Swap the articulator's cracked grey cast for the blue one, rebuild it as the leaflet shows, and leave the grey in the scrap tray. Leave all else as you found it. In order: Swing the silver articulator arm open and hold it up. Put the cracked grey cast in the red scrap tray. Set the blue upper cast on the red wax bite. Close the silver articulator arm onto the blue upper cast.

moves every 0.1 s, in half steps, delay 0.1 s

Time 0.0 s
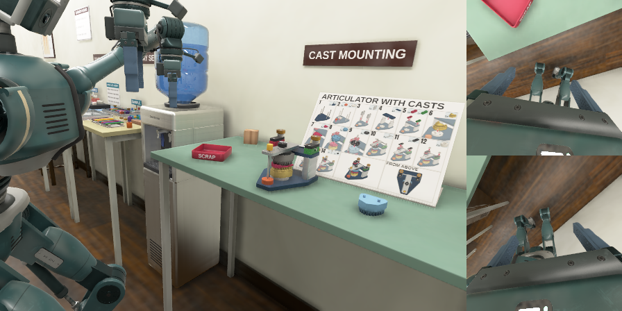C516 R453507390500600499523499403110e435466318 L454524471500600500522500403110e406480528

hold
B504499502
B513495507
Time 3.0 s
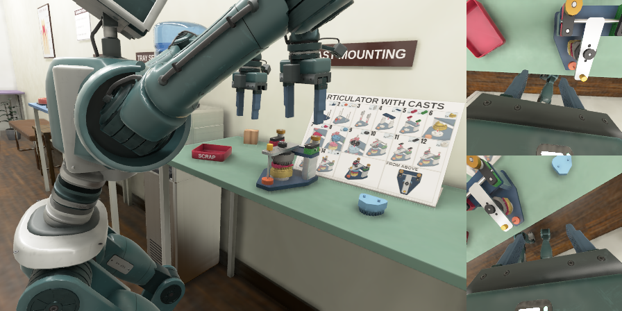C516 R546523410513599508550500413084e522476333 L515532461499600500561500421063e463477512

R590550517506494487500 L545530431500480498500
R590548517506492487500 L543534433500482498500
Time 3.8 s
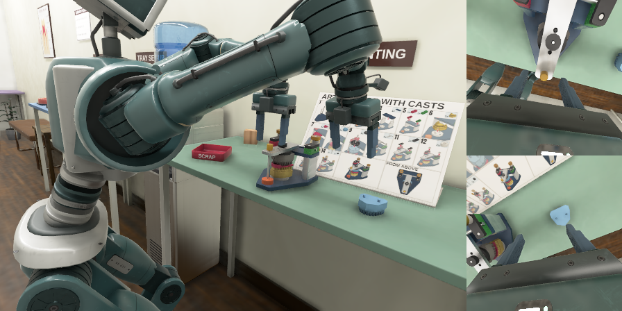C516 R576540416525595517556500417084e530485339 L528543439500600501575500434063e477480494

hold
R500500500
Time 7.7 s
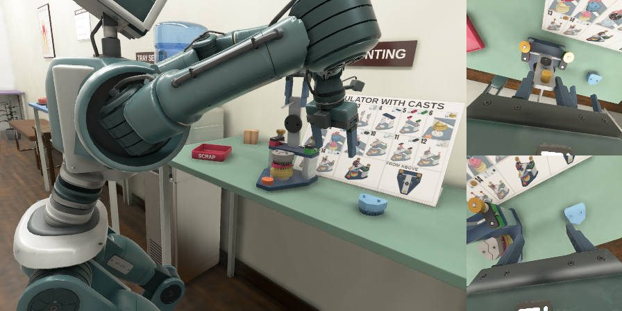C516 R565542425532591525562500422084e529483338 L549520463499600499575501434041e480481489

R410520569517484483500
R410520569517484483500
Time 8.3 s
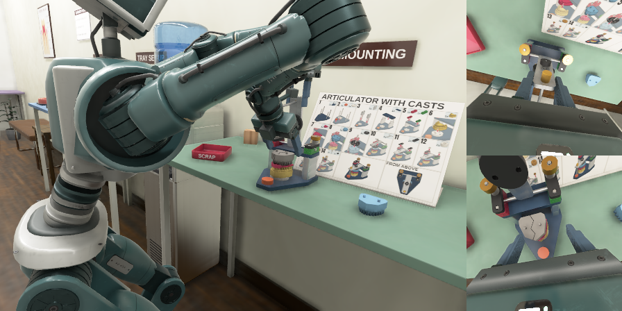C516 R536549446542578548575500434084e531481352 L549520464499600500575501434041e480481488

hold
hold
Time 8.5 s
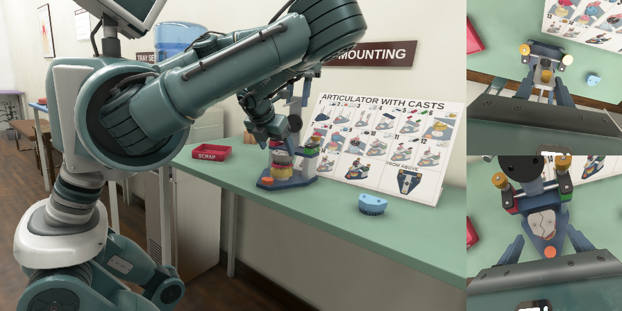C516 R535549447542576549576500435084e531480353 L549520464499600500575501434041e480481488

hold
R512512512
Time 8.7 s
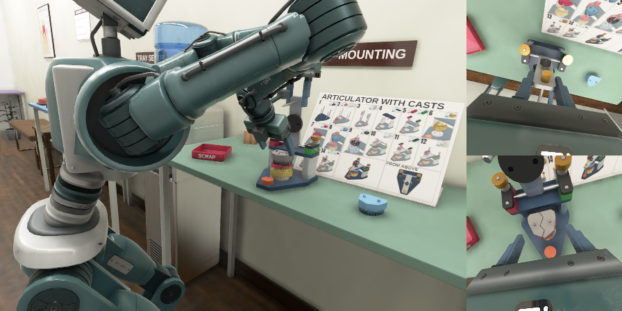C516 R535549447542576549576500435084e531480352 L549520464499600500575501434041e480481488

R522522526
R528528534
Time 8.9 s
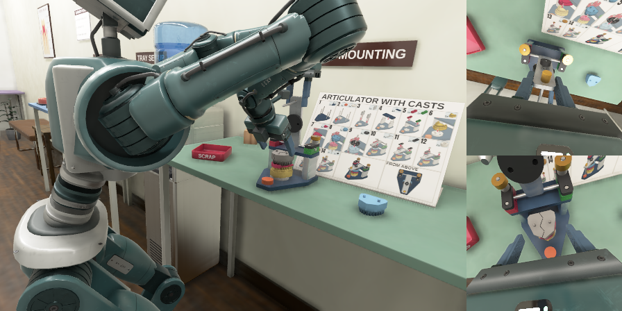C516 R537551449542577549576500434084e532482355 L549520464499600500575501434041e480481488

R528526534500500498500
R524520527
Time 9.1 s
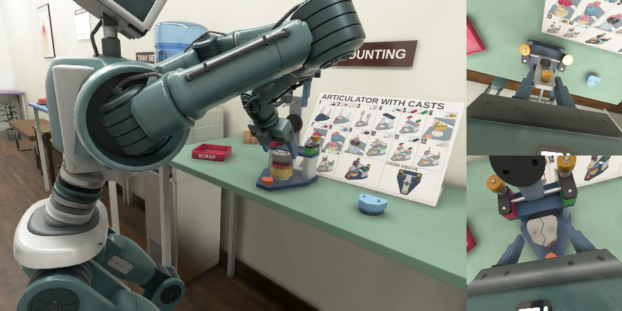C516 R540553453542577549576500434084e533484359 L549520464499600500575501434041e480481488

R515514519
R508508510
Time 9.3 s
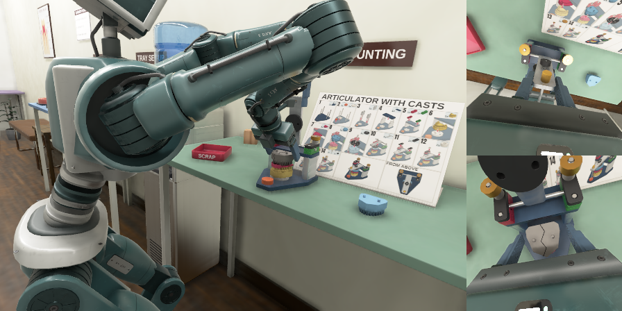C516 R542555455543576549575500434084e534485361 L549520464499600500575501434041e480481488

hold
hold
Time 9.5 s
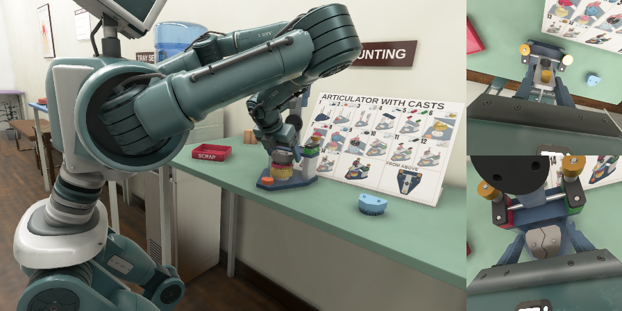C516 R542556456543576549576500434084e534485361 L549520464499600500575501434041e480481488

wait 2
R500498502498500500500
hold
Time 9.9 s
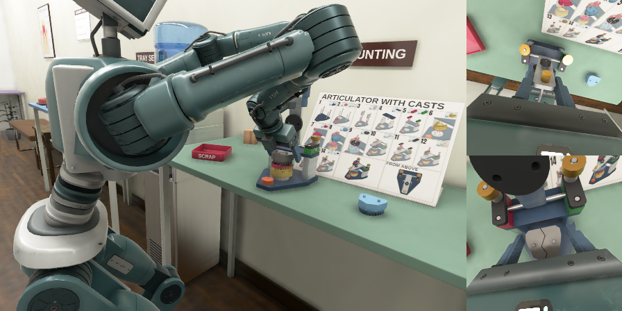C516 R542556456543576549576500434084e534485362 L549520464499600500575501434041e480481488

hold
hold
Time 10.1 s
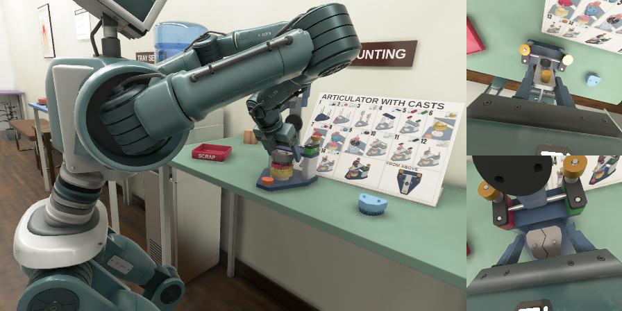C516 R542556456543576548576499435084e534485362 L549520464499600500575500434041e480481488

R500500500500500500474
hold
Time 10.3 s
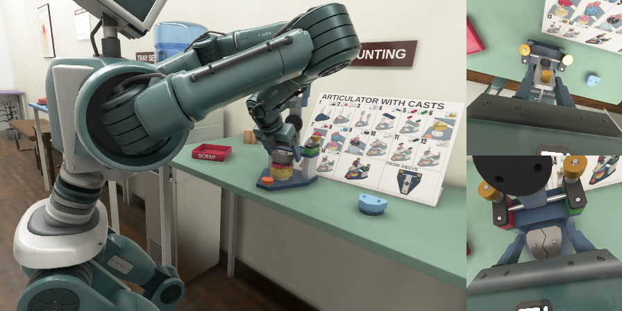C516 R542556456543576548576499435084e534485362 L549520464499600500575501434041e480481488

hold
hold
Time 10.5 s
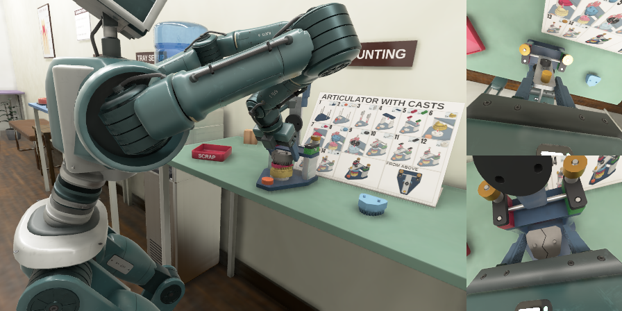C516 R542556456543576548576499435068e534485362 L549520464499600500575501434041e480481488

hold
hold
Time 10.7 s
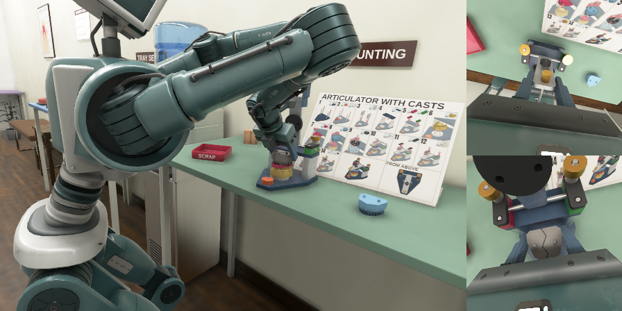C516 R542556456543576548576499435062e534485362 L549520464499600500575501434041e480481488

R500496500
R500488500
R492480490500496500500
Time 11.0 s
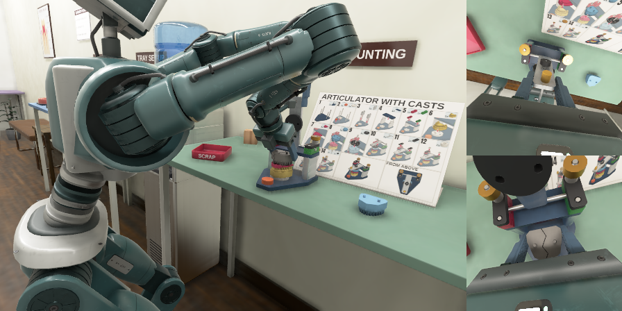C516 R542555456543577548576499435062e534484362 L549520464499600500575501434041e480481488

R476478475500490500500
R454484483500482500500
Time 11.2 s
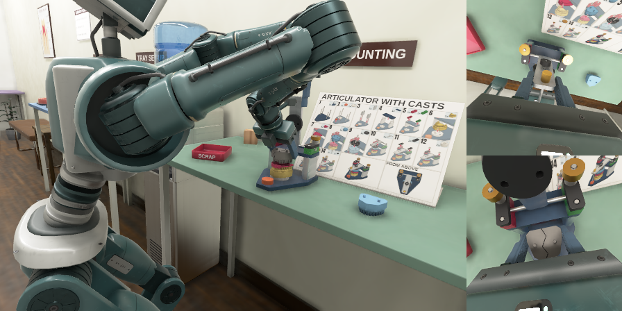C516 R542554455542577548576499435062e533484360 L549520464499600500575501434041e480481488

R434490514500472500500e493488503
R426500549500468500500e497490540
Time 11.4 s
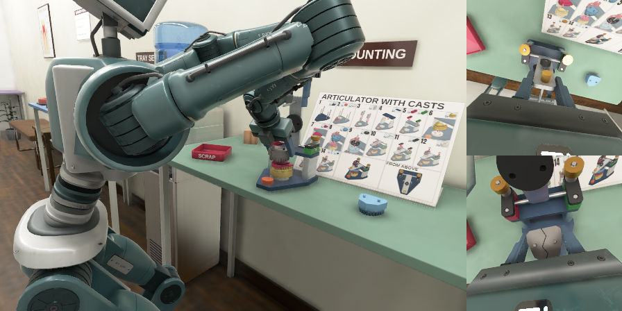C516 R535551453538576552582499442062e532482358 L549520464499600500575501434041e480481488

R429506576500466500500e499496569
R431510589500468500500e499504583
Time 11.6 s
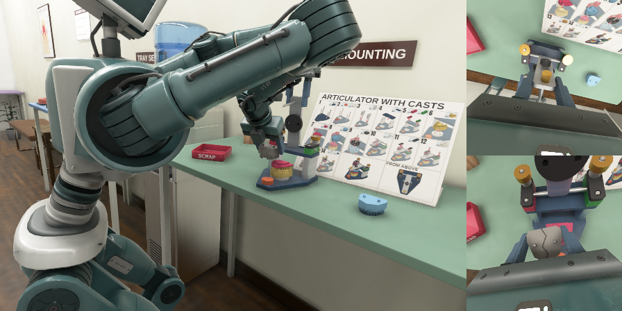C516 R527552460531577556588498453062e532482365 L549520464499600500575501434041e480481488

R432512591500468500500e496510585
R432512591502468500500e493512584
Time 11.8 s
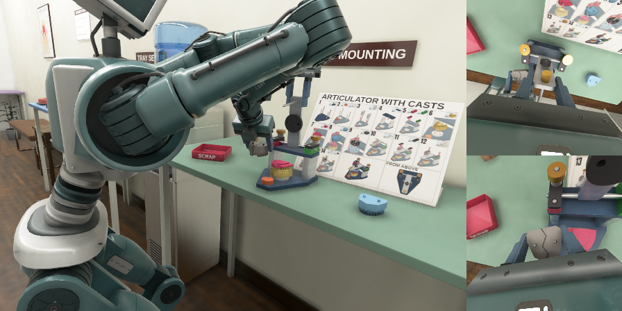C516 R522553467526577558592498461062e532482370 L549520464499600500575501434041e480481488

R435512590502468502500e487514581
R435510590502468502500e483518580
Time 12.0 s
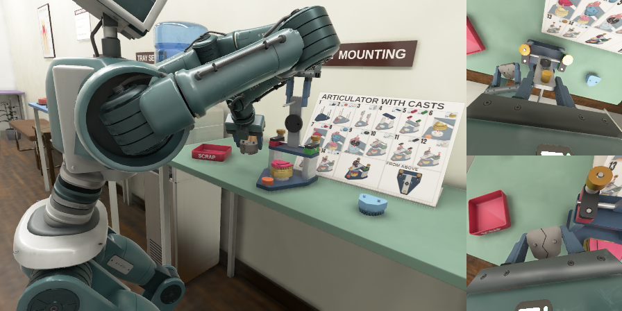C516 R515554477519577561596499472062e531483379 L549520464499600500575501434041e480481488

R434512592500466500500e479522581
R436512592500468500500e475526581
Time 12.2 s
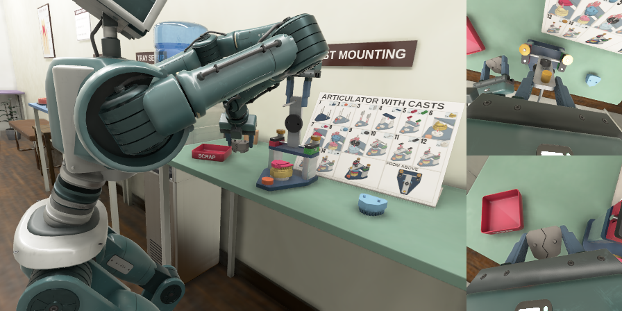C516 R506556489509577563599499487062e528486392 L549520464499600500575501434041e480481488

R438512592502468500500e473534578
R438512590502468500500
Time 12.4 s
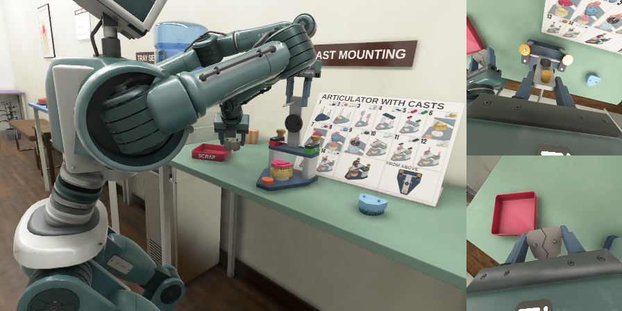C516 R500557496503577564600499496062e526488397 L549520464499600500575501434041e480481488

R439510588502468500500
R444508581500472500500
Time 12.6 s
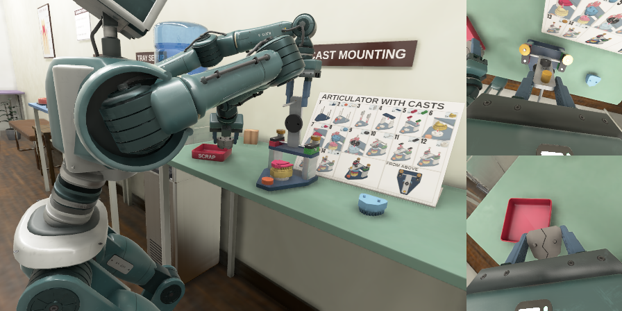C516 R492558508493577564599500511062e522495409 L549520464499600500575501434041e480481488

R455508569500476500500
R469506545502484500500
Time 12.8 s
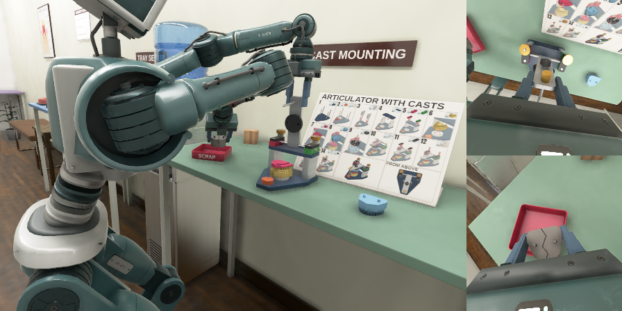C516 R486559517487577562598500521062e518501415 L549520464499600500575501434041e480481488

R488502520
R499498504500498500500
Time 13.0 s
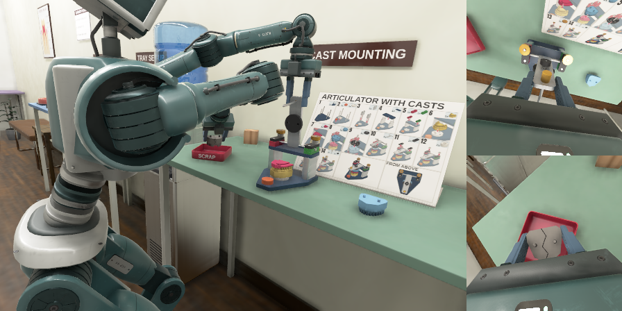C516 R483560521483576562597500526062e517503417 L549520464499600500575501434041e480481488

hold
hold
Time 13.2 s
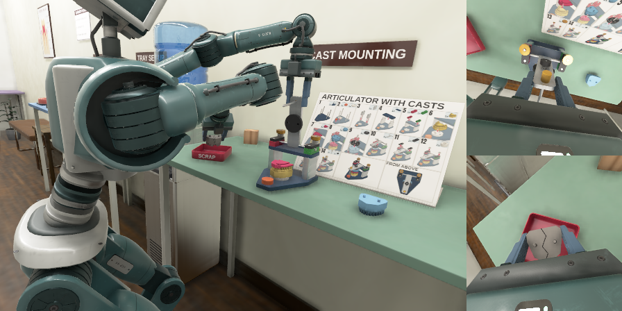C516 R483560521483577562596500527062e517503417 L549520464499600500575501434041e480481488

hold
R498520498
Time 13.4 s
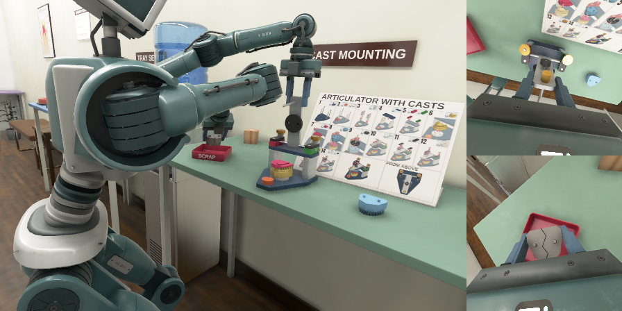C516 R483560521483577562596500527062e517503417 L549520464499600500575501434041e480481488

R496538497
R494544497
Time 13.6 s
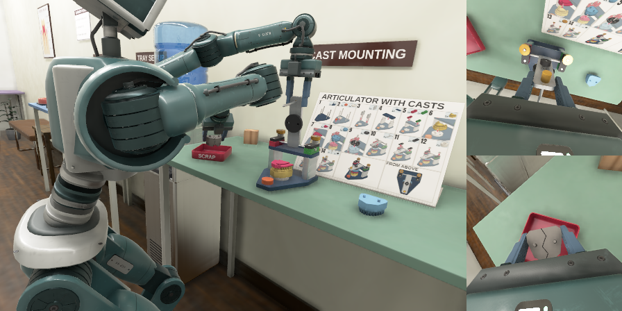C516 R483561521483577562596500526062e517504417 L549520464499600500575501434041e480481488

R496538497
R496528497
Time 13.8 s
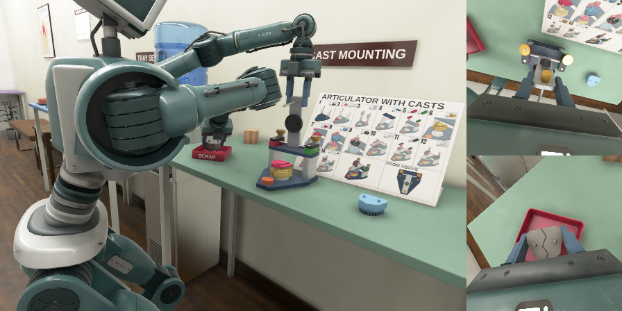C516 R482567520483577562596500526062e517507418 L549520464499600500575501434041e480481488

R498518498
R500510498
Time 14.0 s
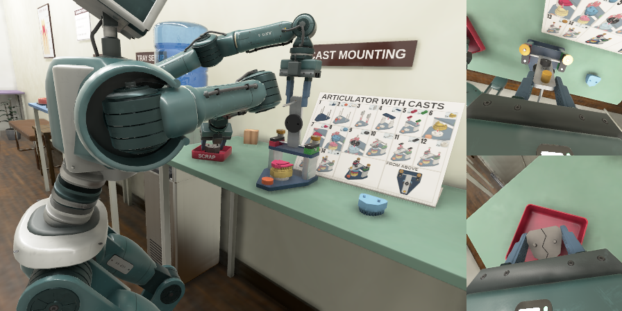C516 R482570520483577562596500526062e517508418 L549520464499600500575501434041e480481488

hold
hold
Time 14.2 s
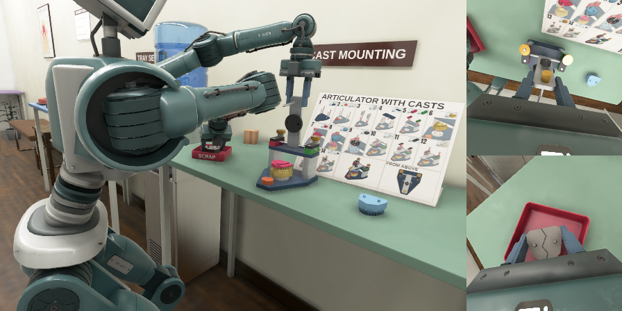C516 R482570520483577562596500526062e517508418 L549520464499600500575501434041e480481488

R500502500500500500520
hold
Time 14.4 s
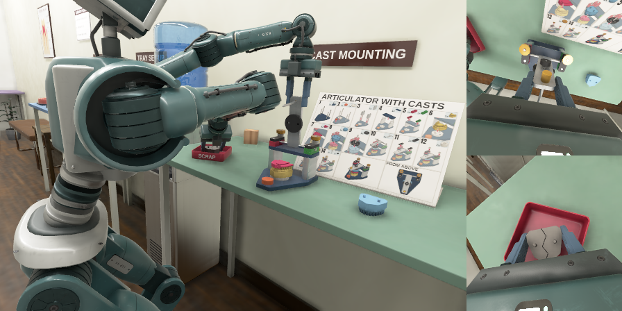C516 R482570520483577562596500526063e517508418 L549520464499600500575501434041e480481488

hold
hold
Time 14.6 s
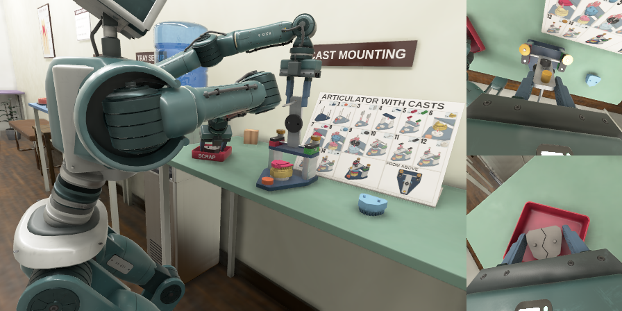C516 R482571520483577562596500526076e517508418 L549520464499600500575501434041e480481488

hold
hold
R502488500
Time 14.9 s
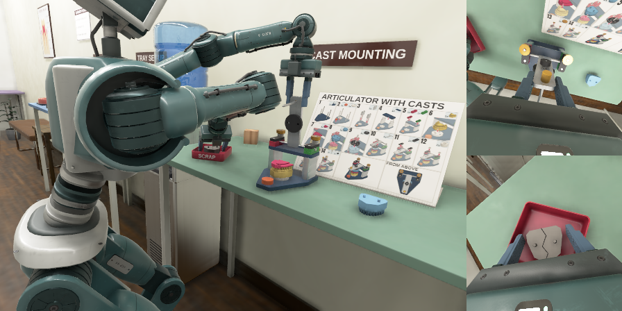C516 R482571520483577562596500526082e517508418 L549520464499600500575501434041e480481488

R502466500
R505446495500506500500
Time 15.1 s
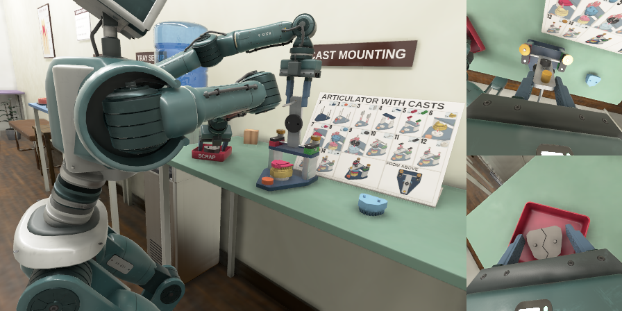C516 R482569520483577562596500526082e517506418 L549520464499600500575501434041e480481488

R509432485500518500500
R521440463500524500500e506424469
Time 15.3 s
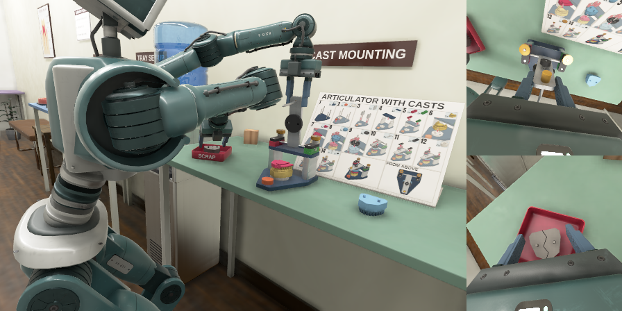C516 R482564519484577562597500525082e517504417 L549520464499600500575501434041e480481488

R537468430500524500500e523426443
R552490408500522502500e534440427
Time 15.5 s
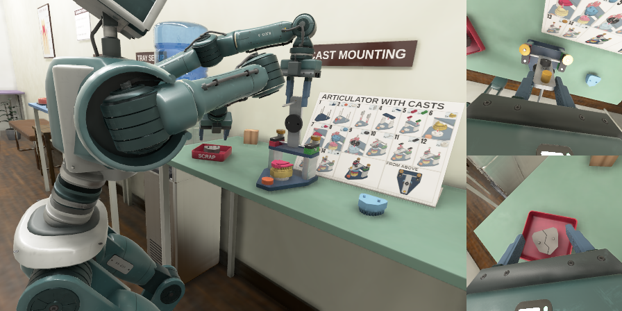C516 R484557516490576564599500516082e518496414 L549520464499600500575500434041e480481488

R555496400500522502500
R557496403498522500500
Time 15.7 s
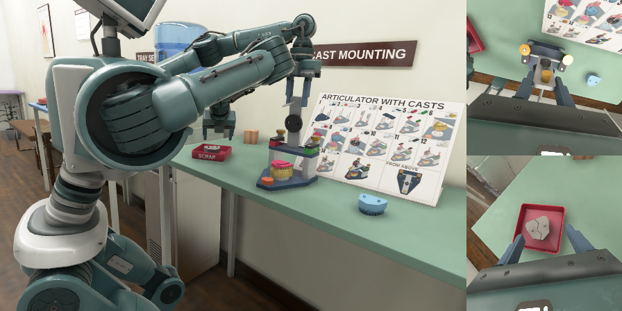C516 R489556506495576565600500508082e521489406 L549520464499600500575501434041e480481488

R559496403498522500500
R562498406498520502500
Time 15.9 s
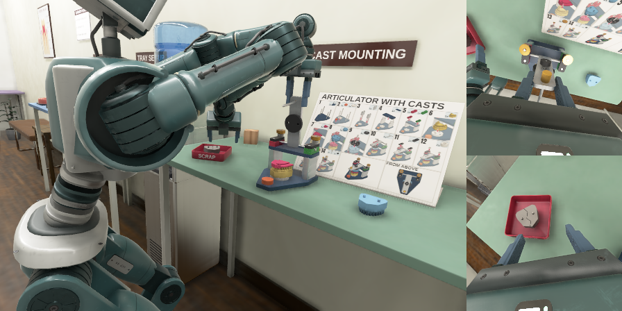C516 R495555496501576565600500499082e525485397 L549520464499600500575501434041e480481488

R568496407500518502500
R572496410500518500500
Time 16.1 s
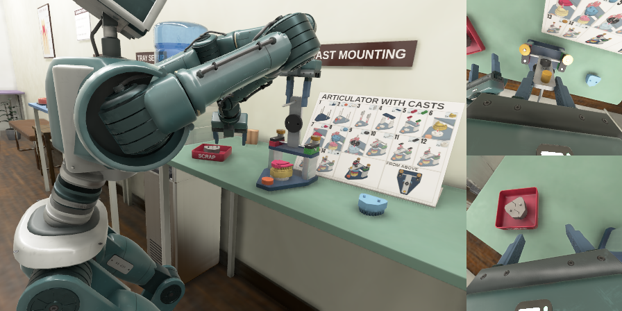C516 R504554483506576564599500490082e530482382 L549520464499600500575501434041e480481488

R573494414498518500500e513490407
R576494419498518500500e505490407
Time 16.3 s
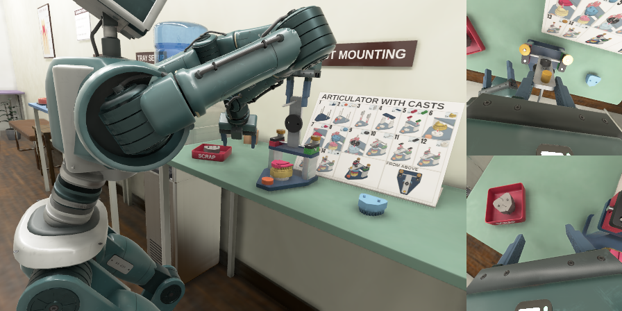C516 R511554474511576564599500483082e532482372 L549520464499600500575501434041e480481488

R580494419498518500500e501496407
R582496420498518500500e501506407
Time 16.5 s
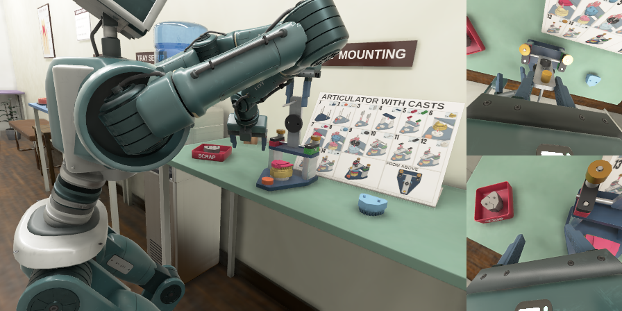C516 R518553467514576563598500478082e532481367 L549520464499600500575501434041e480481488

R583496424500516500500e496506412
R585502426500518500500
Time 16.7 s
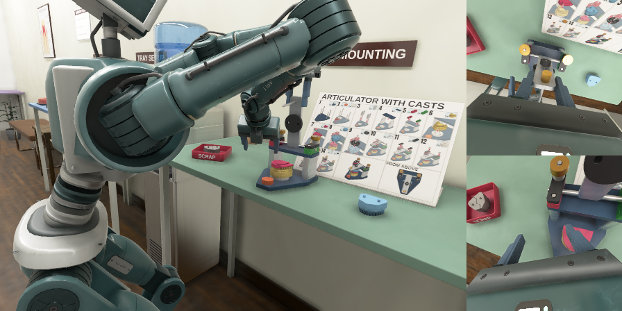C516 R529552456519577562596500471082e532482352 L549520464499600500575501434041e480481488

R586506429500518500500
R590508429498518500500e493532428
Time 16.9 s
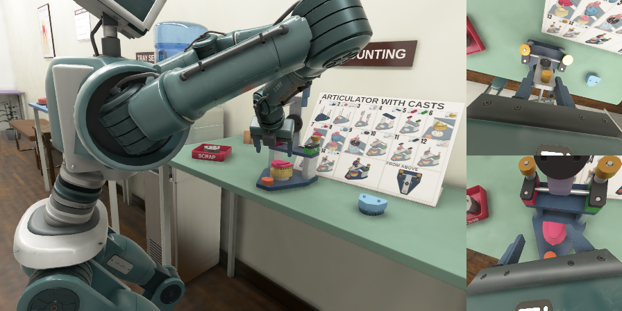C516 R535552450522576561594500466082e531483347 L549520464499600500575501434041e480480488

R592510430498520500500e494544432
R592514432500522500500e491538439
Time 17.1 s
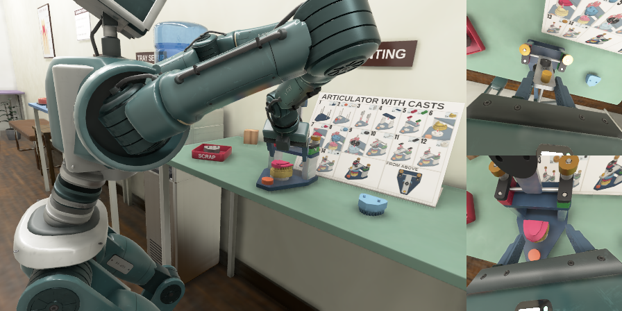C516 R545553443526576559592500460082e530486339 L549520464499600500575501434041e480481488

R592516432500522500500e489530449
R594516432498522500500e492538456
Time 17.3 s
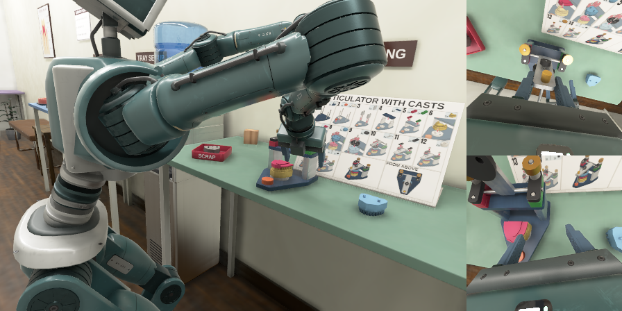C516 R557555434531576556587501451082e529492330 L549520464499600500575501434041e480481488

R594518434498522500500
R594522434500522500500
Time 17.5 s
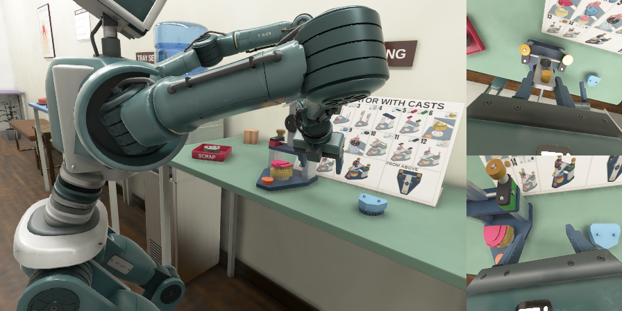C516 R565556428534577554584500446082e529494328 L549520464499600500575500434041e480481488

R593520436500522498500
R586520441500520498500
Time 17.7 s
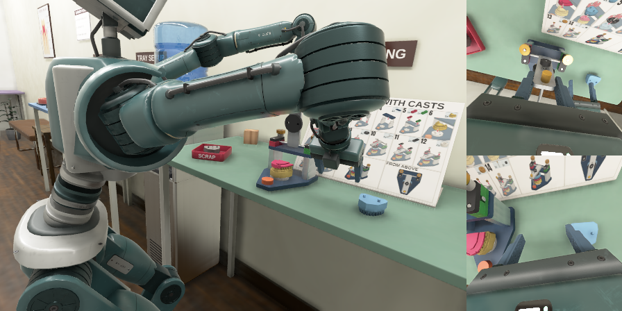C516 R575558421538577551580501440082e528498325 L549520464499600500575500434041e480481488

R572518450500516500500
R549512466498512500500
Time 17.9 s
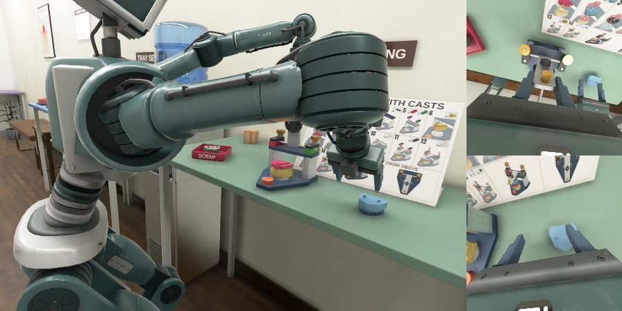C516 R586561413543576548574500433082e528501323 L549520464499600500575501434041e480481488

R521504486
hold
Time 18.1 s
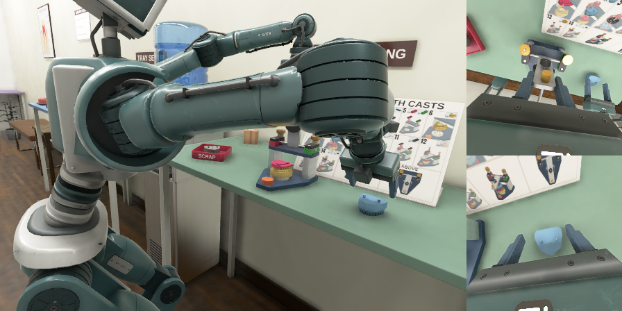C516 R590562410545577546571500430082e528501323 L549520464499600500575501434041e480481488

hold
hold
